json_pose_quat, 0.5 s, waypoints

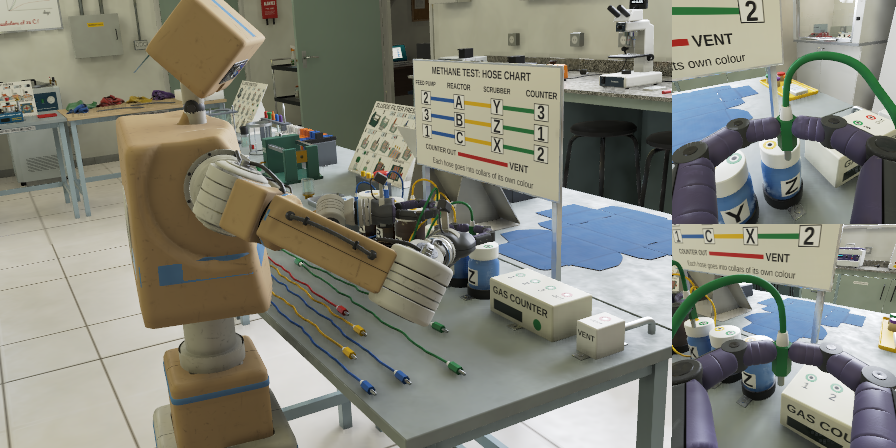R 524 -96 205, 78 63 0, 63 -78 0, 8, tips 0 -13 130, 0 11 131. L 527 64 205, 93 -36 0, -36 -93 0, 7, tips 0 14 130, 0 -10 131. Base. Camera -128 -1331 629, 28 92 -28, 95 -31 -7
{"right": {"position": [0.524, -0.096, 0.205], "rotation": [0.235, -0.667, -0.236, -0.667], "gripper": 0.008, "thumb": [0.000, -0.013, 0.130], "index": [0.000, 0.011, 0.131]}, "left": {"position": [0.527, 0.064, 0.205], "rotation": [0.128, 0.695, -0.131, 0.695], "gripper": 0.007, "thumb": [0.000, 0.014, 0.130], "index": [0.000, -0.010, 0.131]}, "base": [0.000, 0.000, 0.000]}

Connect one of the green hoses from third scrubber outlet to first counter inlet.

{"right": {"position": [0.524, -0.094, 0.205], "rotation": [0.234, -0.667, -0.235, -0.667], "gripper": 0.000, "thumb": [0.000, 0.004, 0.118], "index": [0.000, -0.016, 0.109]}, "left": {"position": [0.528, 0.065, 0.205], "rotation": [0.129, 0.695, -0.131, 0.695], "gripper": 0.000, "thumb": [0.000, -0.005, 0.117], "index": [0.000, 0.017, 0.110]}, "base": [0.000, -0.006, -0.006]}
